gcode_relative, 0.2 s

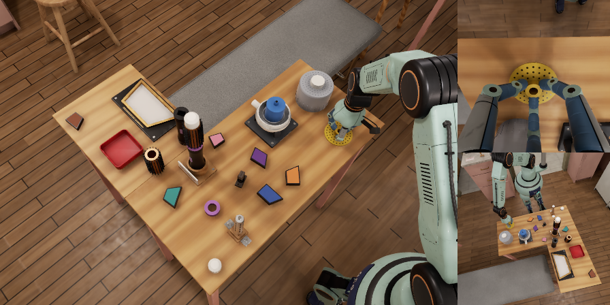R 289 -429 18, 0 0 -100, 74 67 0, 23, tips 0 -20 147, 16 9 147, -17 10 146. Base. Camera 299 296 1084, 21 -40 -89, -87 -50 2

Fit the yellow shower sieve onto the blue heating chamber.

G91 G1 X0.6 Y0.3 Z6.6 A0.0 B0.0 C0.0 S6.7
M100 (thumb) 0.0 3.1 -1.4
M100 (index) -3.8 -1.8 -2.1
M100 (middle) 4.7 -1.9 -2.4
